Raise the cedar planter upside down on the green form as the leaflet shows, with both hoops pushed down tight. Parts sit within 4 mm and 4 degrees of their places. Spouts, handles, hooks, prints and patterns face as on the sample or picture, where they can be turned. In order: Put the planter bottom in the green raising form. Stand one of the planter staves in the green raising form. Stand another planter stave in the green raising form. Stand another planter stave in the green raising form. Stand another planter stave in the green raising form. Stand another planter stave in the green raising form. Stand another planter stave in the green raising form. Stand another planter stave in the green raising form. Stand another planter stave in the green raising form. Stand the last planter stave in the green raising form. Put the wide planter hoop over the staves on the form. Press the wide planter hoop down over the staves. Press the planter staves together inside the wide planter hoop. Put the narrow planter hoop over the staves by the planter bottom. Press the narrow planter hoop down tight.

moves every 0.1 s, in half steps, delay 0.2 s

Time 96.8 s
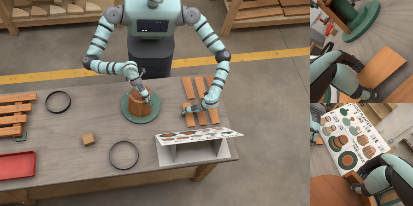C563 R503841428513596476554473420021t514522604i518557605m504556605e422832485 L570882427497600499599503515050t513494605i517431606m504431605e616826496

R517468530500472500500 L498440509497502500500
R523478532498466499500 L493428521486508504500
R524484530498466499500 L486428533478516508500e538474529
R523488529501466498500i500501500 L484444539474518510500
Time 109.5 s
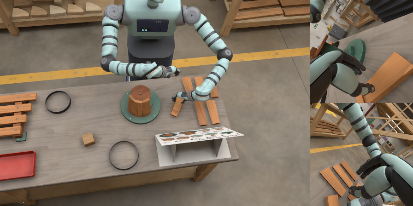C563 R540826461522597512590475536029t513518605i518560606m504560605e451818474 L554872443487599495593511465041t513487605i517433606m504433606e617824496

L507510501510504503500
L504510501507502501500
L503510503504502501500
L500510503
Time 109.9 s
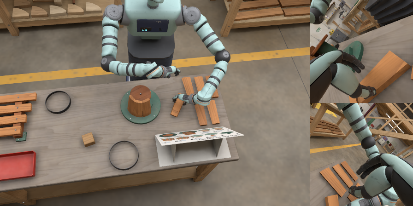C563 R540826461522597512590475536029t513518605i518560606m504560605e451818474 L556875443483599504592517463045t513490605i517432605m504431606e614826494

L499510502503500500500
L499510502
L499510502500500500500
L499510502
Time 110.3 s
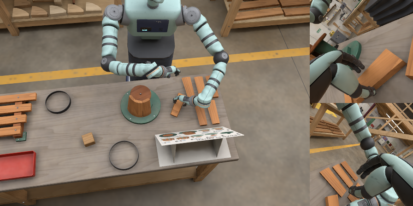C563 R540825461522597512590475536029t513518605i518560606m504560605e451818474 L557878443483598507591518463045t513490605i517432605m504431606e613828494

L497508503
L497504503
L500502503t500498500i500502501m500504500
L497502503500500503500t500494499i500503500m500502499
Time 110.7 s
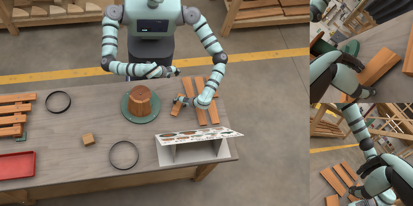C563 R540825461522597512590475536029t513518605i518560606m504560605e451818474 L556881443483598507591519463046t513490605i517432605m504430605e612829494

L495502503502500504500t501489498i500506499m500504499
L495500503502500504500t501485497i500509498m500505499
L495500503502500504500t500490499i500507500
L497498503503500505500t500489498i500509499m500505500
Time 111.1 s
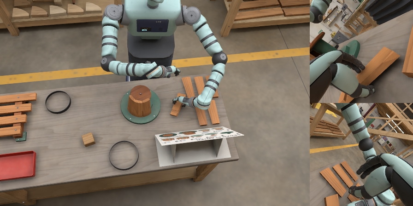C563 R540826461522597512590475536029t513518605i518560606m504560605e451818474 L556881443480598508591521463037t513483604i518435605m503433605e612830494

L500498503502500507500t500498500i500505500m500502500
L502498501502500510500t500503501i500502500e489516501
L503498500502500510500m500499500
L503496500504500508500t500497500i500505500m500503500e487516497
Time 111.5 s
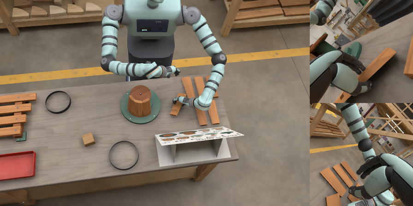C563 R540826461522597512590475536029t513518605i518560606m504560605e451818474 L555881443475596510589527464026t513476603i518438605m504436605e611832494

L499494504t500495499i500506499m500504500
L488490508496500489500t500493499i500506499m500505500
L478488511489500473500t501493499i500507499m500504500
L474488512487500466500t501492498i500507499m500504500
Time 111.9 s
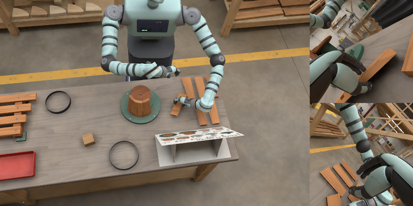C563 R540826460522597512590475536029t513518605i518560606m504560605e451818474 L556881443471595512588531465024t513476604i518441605m504439605e611833495

L473486511487500466500t501492498i500507499m500504500
L470486511488500467500t500491497i500508498m500504499
L473488511489500470500t500491498i499508498m500504499
L484492507491500480500t501491497i499509498m500504499
